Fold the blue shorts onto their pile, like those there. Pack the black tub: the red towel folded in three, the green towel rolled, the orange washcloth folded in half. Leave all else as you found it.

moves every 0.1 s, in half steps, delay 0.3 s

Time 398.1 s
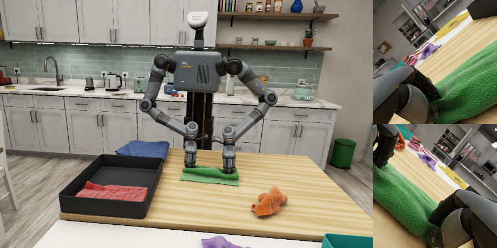C516 R514644540498597477492477403006t518540621i525562624m506563625r486560621e441580620 L558645530498597478508522597005t517460622i525440624m506438624r486442621e628559603

L501504498r500502499
Lm500506498
Rt501511496i499491497m500493498r500498500
Lt502487495r500502500
R498506499 Li499510497
Rm500493497r500498499
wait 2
Li499510496m500506498
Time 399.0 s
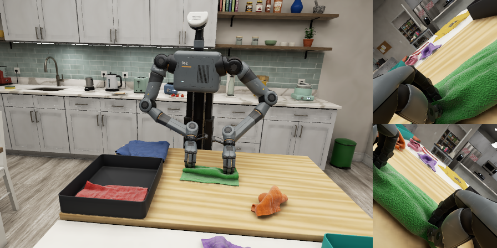C516 R514644540498597477492477403005t518540622i525561624m506562625r487557621e441580620 L558645530498597478508522597004t517461622i525441625m506439624r487445622e628559603

R498502499503500499500 L501502498503500499500
R499498497507498500500 L501496498505500499500
R499492495512498500500 L500492496510498499500
R498488492514500499500 L501488494512498500500
R497486489514500499500 L501484491514500499500
R500486488514500499500 L501484491515500497500
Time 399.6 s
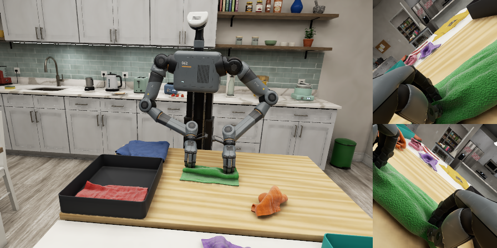C516 R514643540499598481493481402005t518540622i525561624m506562625r487557621e441580619 L558644529499598481507519598004t517461622i525442624m506440624r487445621e629559602

R502488489514500499500 L501488491515500497500
R500488488514500499500 L501490491514500499500
R500490488514500499500 L499490490514500499500
R500492488514500499500 L499492490513500498500
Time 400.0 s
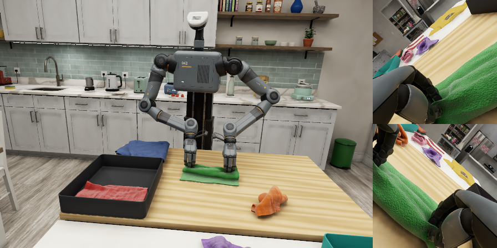C516 R513640538499600492493492401005t518540622i525561624m506562625r487556621e441579617 L558642528499600492508508599003t517461622i524442624m506440624r487446621e630556598

R501494491512500500500 L500494493510500499500r500501500
R500496493507500500500 L500498496509500501500t501486495
L500498496
L499498497503500499500
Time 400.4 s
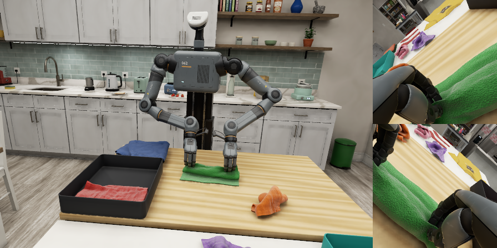C516 R513639536500600501493501400004t518540622i525560624m506561625r487556621e442579614 L558640526500600500508500600003t517461622i524442624m506441624r487446621e630554594

L500500500
hold
Lm500505498
hold
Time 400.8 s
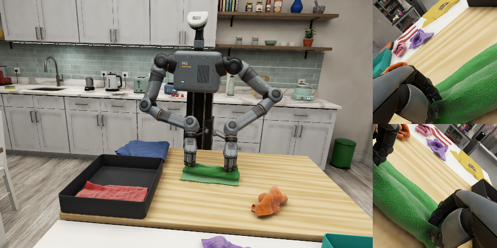C516 R513639536500600504493504400004t518540622i525560624m506561625r487556621e443579613 L558640526500600504508496600003t517461622i524442624m506441624r487446621e630553592

L501500503498500499500
Rt501512496 L500502504496500500500
L500502507490500501500t501487495i499509497
L501502510488500500500t501494498i500505499m500503499r500498500
Ri499491497r500499500 L500502512488500500500t500504500i500498500m500499500r499493500
L498504511487500502500t500507501i500496500m500498500r499492500
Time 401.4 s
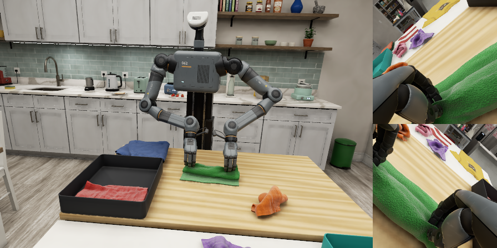C516 R513639536500600504493504400004t518540622i525560624m506561625r487556621e443579613 L558640526500600502508498600003t517461622i524442624m506441624r487446621e630554594

Rt501512495 L499504509487500502500t499510501i501493500m500495500r499492500
Rm500493497 L499502509490500501500
L499500509491500499500t500506500i500495500m500495500r500495500e501502510
L498500508491500499500e500502507
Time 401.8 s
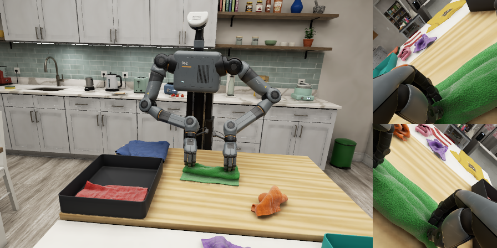C516 R513639536500600504493504400004t518540622i525560624m506561625r487555621e443579613 L558640528500600494508506600008t517464623i525441624m506440624r486441621e630555598

L499502506493500500500t500504500i500496500m500496500r500495500
L500500504493500500500m500497500
L501498505495500501500t500505500i500496500m500495500r500495500
L500498507495500501500i500497500
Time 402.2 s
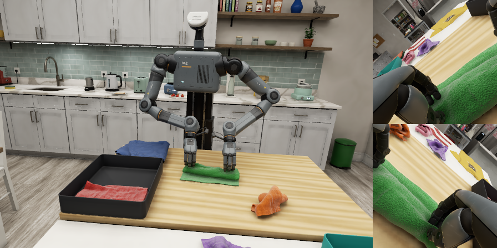C516 R513639536500600503493503400004t518540622i525560624m506561625r487555621e443579613 L558641530500599487508513599022t517473623i525434624m506434624r486434621e630556600

L499498506495500501500t500505500i500496500m500495500r500496500
L500498504495500501500i500496500r500497500
L501496503495500501500t500505500i500495500m500495500r500495500
L501498503493500500500m500497500
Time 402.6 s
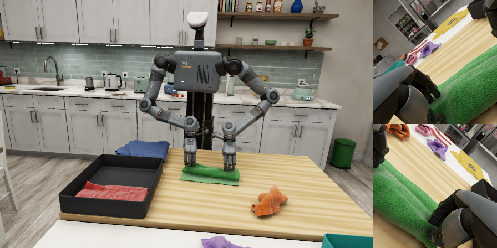C516 R513639536500600503493503400004t518540622i525560624m506561625r487555621e443579613 L558640531499598481507519598033t517478623i526429624m506429624r485429621e630557603

L501502503493500500500t500503500i500497500m500497500r500497500
L501510503493500500500
L500518500493500500500
L500526500
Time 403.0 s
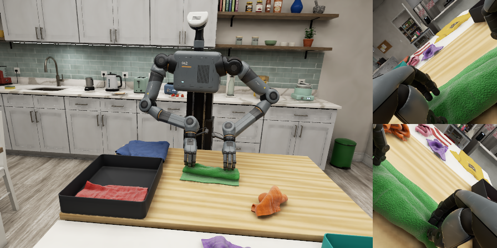C516 R513639536500600503493503400004t518540622i525560624m506561625r487555621e443579613 L558640531498597477507523597043t517483623i526424625m506424624r485424621e630557605

L500522500496500500500
hold
hold
L500500500
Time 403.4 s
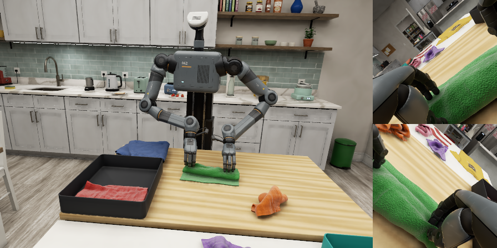C516 R513639536500600503493503400004t518540622i525560624m506561625r487555621e443579613 L559644531498596473507527596045t516483623i526423625m506422624r485423621e628560606

hold
L498502499
L498504499
hold
L500504500
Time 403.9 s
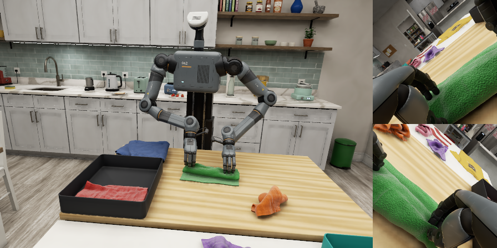C516 R513639536500600503493503400004t518540622i525560624m506561625r487555621e443579613 L558645531498596472507528596045t516483623i526423625m506422624r485423621e628560606

hold
L498502499
L499502497
L501504498
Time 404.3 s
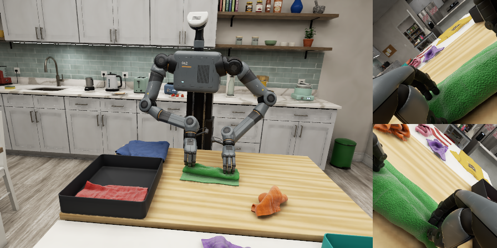C516 R513639536500600503493503400004t518540622i525560624m506561625r487555621e443579613 L558645531498596472507528596045t516483623i526423625m506422624r485423621e628560606

Lt500497500i500501500r500504500
L500502500t501489499i500505500m500502500r500505500
L500502500t501483497i499509499m500504499
L500504500t501483497i499509499m500506499r500504500
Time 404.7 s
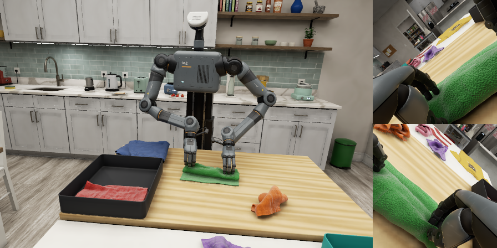C516 R513639536500600503493503400004t518540622i525560624m506561625r487555621e443579613 L558646531498596472507528596044t516483623i526423624m506423624r485424621e627561606

L500504500t501492499r500504500
Lt500499501i500503500r500505500
L500504500t500503501m500503500r500505500
Lt500504501i500501500m500502501
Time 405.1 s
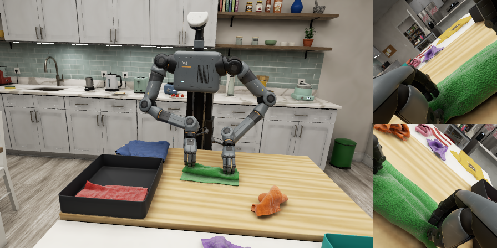C516 R513639536500600503493503400004t518540622i525560624m506561625r487555621e443579613 L558646531498596472507528596022t517467621i526430624m506427624r485429621e627561606

Lm500502501r500503499
Lt500503501r500503499
hold
L500506500t500502501
Lr500502500
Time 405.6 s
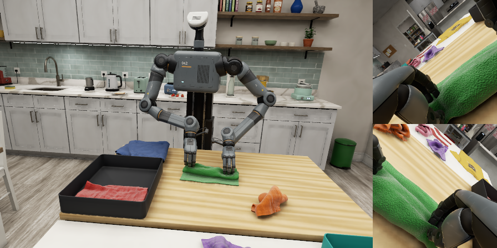C516 R513639536500600503493503400004t518540622i525560624m506561625r487555621e443579613 L558646531498596472507528596026t517472623i526431624m506429624r486434621e627561606

L501504503t500501500
hold
Lr500502500
Lt500502500i500500501r500501500
Lt500503500i500498500m500499500r500498500
Lt500505500i500497500m500498500r499494500
L500506500t500505500i500497500r499494500
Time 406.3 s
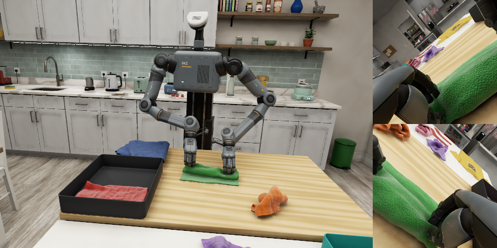C516 R513639536500600503493503400004t518540622i525560624m506561625r487555621e443579613 L558646531498596471507529596027t517473623i526431624m506430624r486434621e627561606

Lt500505501i500497501m500499500r499494500
L500504500
Lt500499500i500500501r500503500
L500504500t501491498i500505499m500503499r501506500
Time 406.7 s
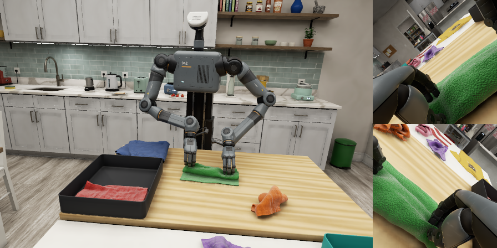C516 R513639536500600503493503400004t518540622i525560624m506561625r487555621e443579613 L558647531498596472507529596033t517477623i526429624m506428624r485428621e627561606

Lt501484497i499509498m500505499
Lr500504500
Lt501488497i499508498m500505499r500503500
L499506502t501490497i499508498m500505499r500504500
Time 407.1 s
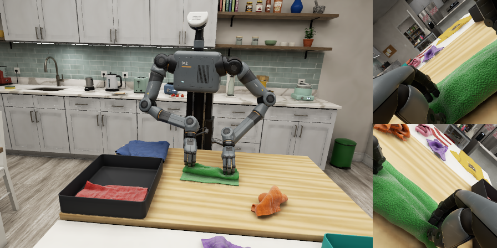C516 R513639536500600503493503400004t518540622i525560624m506561625r487555621e443579613 L558647530498596472507529596024t517471622i526431624m506429624r485431621e627561606

Lt501493498
L501504503t500496499i500505499r500503499
L502504501t501493498i499507499m500504500r500503499
Lt501492498m500505500
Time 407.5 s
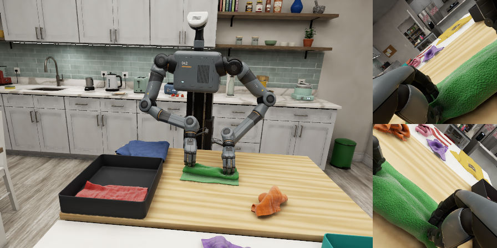C516 R513639536500600503493503400004t518540622i525560624m506561625r487555621e443579613 L558647530498596471507529596013t518463621i525434624m506433623r486435621e627561606

Lt501491497i499508498r500503500
L501506503t501491497i499508498m500505499r500503500
Lt501491497i499509498r500503500
Lr500503500
Lt501490497m500505499
hold
Li499509498r500503499
Lt501489496
Li499510497m500505498
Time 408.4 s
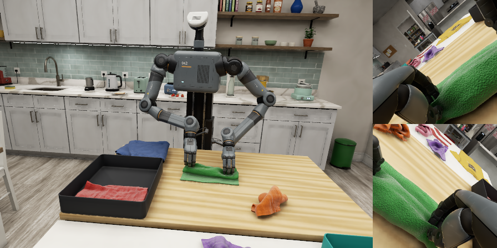C516 R513639536500600503493503400004t518540622i525560624m506561625r487555621e443579613 L558647530498596471507529596010t517462621i525436625m506436624r486439621e627561606

Lr500503500
hold
Lm500505499
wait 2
R501498498503500499500 L502500501507500500500
R499498497504500500500 L502496501514500499500
R500498496505500499500 L502490501519500499500
R500496496507500500500 L503484499522500499500
R500494496507500500500 L501482498524500498500
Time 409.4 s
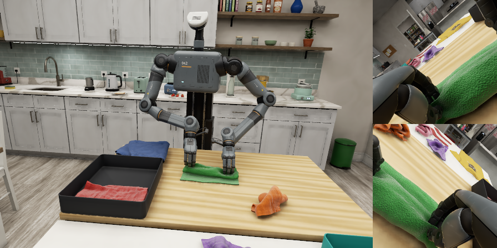C516 R513638536500600505493505400004t518540622i525560624m506561625r487555621e443579612 L558646530498597474507526596009t517462621i525437624m506437624r486440622e628560605

R499494495507500500500m500493498 L499482497524500498500
R500496493510500499500 L500482496524500498500
R500494493510500499500 L501482494524500498500
R498494492509500501500 L500484493523500497500i499508498m500504499e507478460
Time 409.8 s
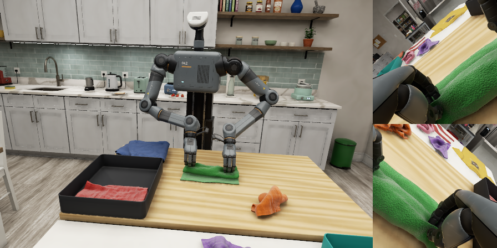C516 R514638535501600510493510401004t518540622i525560624m506561625r487555621e443578611 L558643531499599490507510599008t517462621i525438624m506438624r486441621e630557600

R498492492509500501500 L500484493522500499500e504478458
R498492492512500500500 L499484490522500499500t502488496r500501500
R498492492513502498500 L499484490523500497500i499508497
R499492490512502500500 L499488490523500497500m500504498r500502500
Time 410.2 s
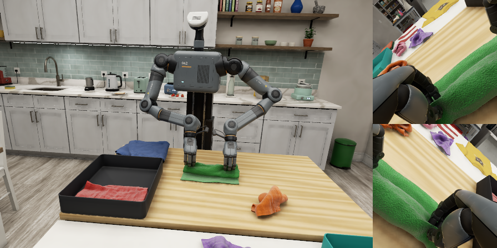C516 R513636534501599516493516402004t518540622i525560624m506561625r487555621e445578608 L558640530500600507508493599007t517462621i525439624m506438624r486441621e631552593

R500494493510500499500t501513495 L499490490519500499500t502487496i499509497
R500494496507498500500 L500492493514500499500
R499496497505500499500 L500494496510500499500m500504499
R501498498503500499500 L501496498
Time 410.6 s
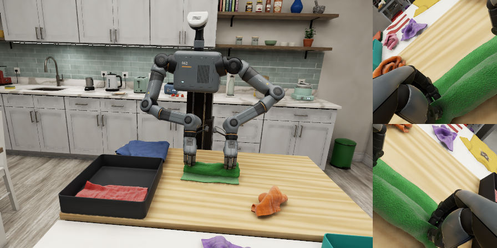C516 R513635532502597525492525403004t518540622i525560624m506561625r487555621e446577605 L558637529501597523508477597007t517462622i525440624m506439624r487443621e631549586

Lm500505499
hold
Lt502486495i499509497r500501500
R498500499
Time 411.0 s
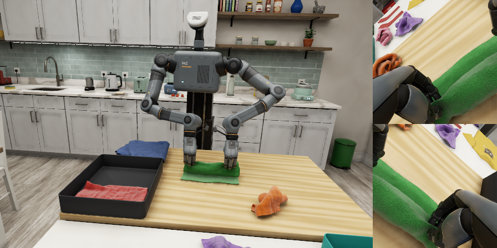C516 R513634532502596528493528404004t517540622i525559624m506561625r487555621e447577604 L558636528502596529508471595006t517462622i525439624m506439624r487443621e631549584

R497500494504500500500e498494487 L500500496503498499500
R497500489509500501500 L500500488508498498500m500505498
R497500482512500500500 L499500481513500498500i499510497
R496502479514500499500 L499500478514500499500
R494502478517500498500 L497500477515500497500
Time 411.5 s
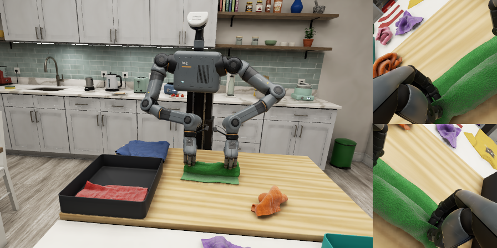C516 R513634531502595531493531405004t517540622i525559624m506561625r487555621e447576602 L558636527502595531507469595006t517462622i525440624m506439624r487444621e630549582

R496502479517500498500 L498500480517500498500
R496504479516500500500 L498504480517500498500r500501499
R498506480516500500500 L499504478514498499500
R496506479517500498500 L499506478515498497500
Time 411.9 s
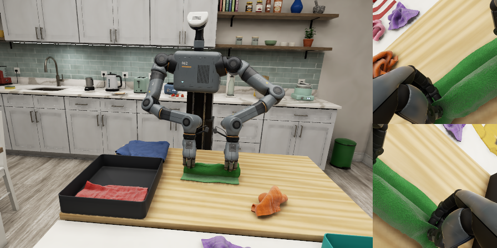C516 R512634526503591542493542410003t517540622i525559624m506561625r487555621e450574596 L558636523504591542507458590006t517462622i525440624m506440624r487444621e626549576

R498506480517500498500 L499506481517500498500
R498510480516500500500 L498508480517500498500e476500470
R498510480514500499500 L498510480516500500500
R497510482513500498500 L498510483514500499500
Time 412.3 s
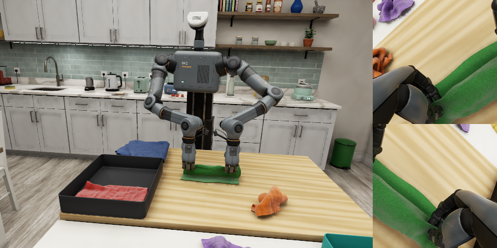C516 R512636523504585553494553416003t517540622i525559624m506560625r487555621e456570589 L557637519504585553506447585006t517462623i525441624m506440624r487445621e622550571

R497510485512502500500 L499510486512500500500
R499508490509502501500 L499508490510500499500
R499504495505500499500 L499504495
R499502497 L499502497503500499500
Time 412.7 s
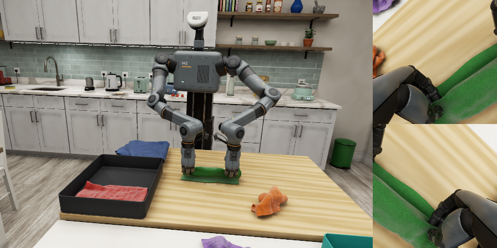C516 R511638519504578562494562422003t517540622i525559624m506560625r487555621e462566584 L557639516504579562506438579006t517462623i525441624m506440624r487445621e616551565

hold
hold
hold
hold
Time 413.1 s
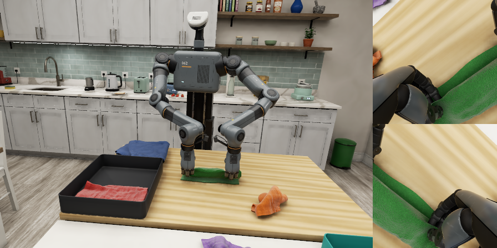C516 R511638518505577564494564423003t517540622i525559624m506560625r487555621e464565582 L557640515505577564505436576006t517462623i525441624m506440624r487445621e614552564

hold
R497500501
hold
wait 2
R501500498497500501500 L501500498496500500500
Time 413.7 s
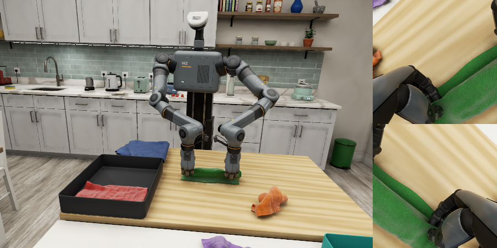C516 R511639518505577564494564423003t517540622i525559624m506560625r487555621e463565582 L557640515505577564505436577006t517462623i525441624m506440624r487445621e614552564

R500502496490500501500t502512496 L499500497490500501500
R501502494485500503500t501507498i500495499m500496498r500501500 L499500497485500503500t501490497i500506498m500503499r500498500
R501500494481500501500t500498500i500500501m500499499r500505500 L500498496480500502500t500500499i500501500m500499500r500495501
R500500493481498501500t500488501i501506500m500505499r499509500 L500498496478502501500t500509501i501494500m500495500r499491500
R500500493480500502500t500492501i500503500m500501499r500505500 L499498495480502502500t500507501i500497500m500498500r499494500
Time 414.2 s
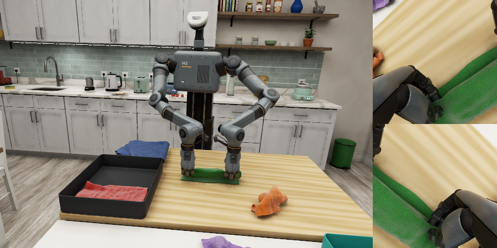C516 R511639517504580560494560421003t517540622i525559624m506560625r487555621e462566584 L556640514504580560506440580006t517462623i525441624m506440624r487445621e616552565

R501498491478500501500t500488501i501508500m500507500r499508500 L499500495480500502500t500512501i501491500m500493500r499492500
R500500493478500501500t500495501i500503501m500503501r500504500 L500500493480500502500t500504500i500497500m500498500r500497500
R501498491480500502500t500492500i501507500m500508500r499508500 L500498493478500501500t500507500i501493500m500493500r499493500
R500498493481500501500t500498500i500502500m500502500r500503500 L498496492478500501500t500502500i500498500m500498500r500497500
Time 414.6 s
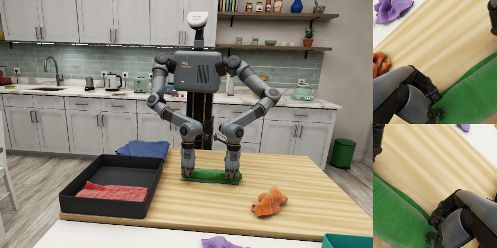C516 R511639515503588548493548413015t517531623i525563624m506563624r486562621e458569587 L556640512504588547507452588016t517469623i525437624m506436624r486437621e619552569

R500498493481500501500t500494500i501507500m500506500r499507500 L500498493481500501500t500507500i501493500m500493500r499493500
R500498493483500502500t500498500i500502500m500501500r500502500 L500498493486500501500t500502500i500498500m500498500r500498500
R499498495488500500500t500493500i501507500m500507500r499506500 L499498495487500502500t500507500i501494500m500493500r499493500
R499498497493500500500t500492500i501507500m500508500r499507500 Lt500507500i501494500m500493500r499493500
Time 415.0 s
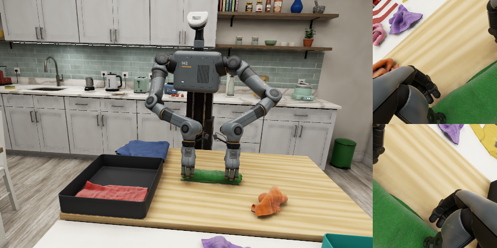C516 R511639513502593536493536407029t517524623i526569625m506569624r485569621e456570590 L556640510503594535507465593029t517476623i526430624m506431624r485431621e621552572

Rm500507500 L500500500496500500500
hold
hold
hold
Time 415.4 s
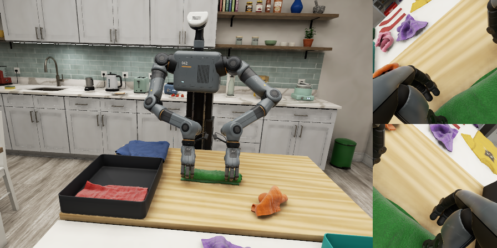C516 R511638512502596527493527404044t517517624i526577625m506577625r485577621e454572592 L556639509502596526507474596044t517483624i526423624m506423624r485422621e622553575

R499492497496500500500t500499500i500502500m500501500r500501500 L501492498499500502500t500502500i500498500m500499500r500499500
R499482497493500500500t500498500m500502500r500502500e487498499 L499484497497500501500m500498500r500498500
R500474500491500499500t500497500i500503500m500503500r500503500 L500476500493500500500t500503500i500497500m500497500r500497500
R499472502491500499500m500502500 L498472503490500501500
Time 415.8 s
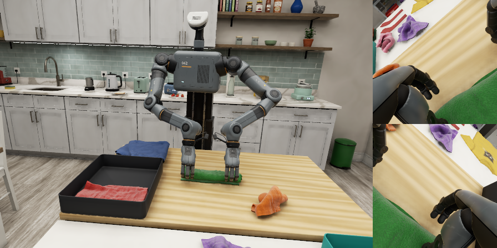C516 R511638511502597525493525404049t517514624i526579625m506579625r485579621e454572592 L556639509502597525507475596048t517486623i526421624m506421624r485421621e623553575

R499474506488500500500t500496500i500504500m500504500r500504500 L499474506488500500500t500504500i500496500m500496500r500496500
R499480509486500501500t500498500i500502500m500502500r500502500 L500480507488500500500t500502500i500498500m500498500r500498500e514490513
R501488514486500501500t500497500i500503500m500503500r500503500 L500488512486500501500t500503500i500497500m500498500r500497500e513494517
R502492517486500501500 L502494517485500503500m500499500
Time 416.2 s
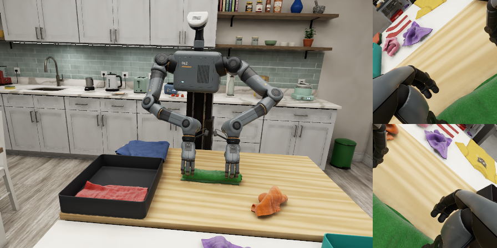C516 R511632511502598518493518402055t516511624i527582625m506582625r484583621e450572594 L556634509501598519508481598055t516489624i527418624m506417624r484417621e625552577

R501496522485500503500i500501500m500501500 L502498520485500503500r500499500
R502494524483500502500 L501496522483500502500
R502496529481500501500 L500496528481500501500
R503496530481500501500 L502494529481500501500
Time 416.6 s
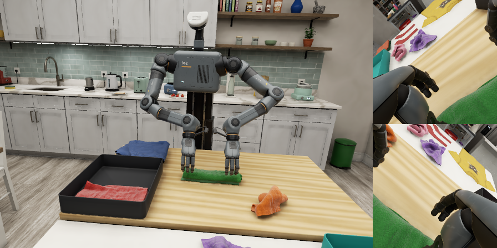C516 R511630514501600508492508401060t516509624i527585625m506585625r484585621e447573597 L556632511500600509507491599059t516491624i527415624m506416624r484415621e627551580

R503496530483500502500 L500496528480500502500
R503496527483500502500 L500496523483500502500
R502498524487500502500 L500498521487500502500
R502500517491500499500 L501498514490500501500
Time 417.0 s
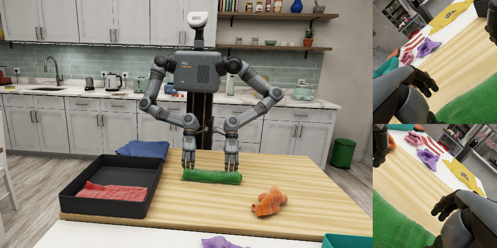C516 R511629520500600493492493401060t516508624i527585625m506585625r484585621e443576606 L557631517500600494507506600060t516491624i527415624m506415624r484415621e630552590

R500500507496500500500
R499500502
hold
hold
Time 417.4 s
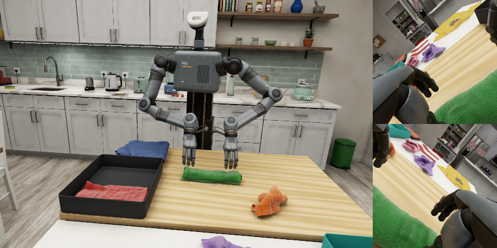C516 R512629524499599486492486401060t516508624i527585625m506585625r484585621e442577610 L557630520499599486507514599060t516491624i527415624m506415624r484415621e631553594

R503500499t500499500i500501500m500501500r500501500 L503500499t500501500i500499500m500499500r500499500
R506500497503500499500t500498500i500502500m500502500r500502500 L504502498503500499500t500502500i500498500m500497500r500498500
R509504496504500500500 L507504495504500500500
R509506493506500501500t501497500i500502500m500502500r500502500e507498483 L509506493505500499500t500502500i500498500r500498500
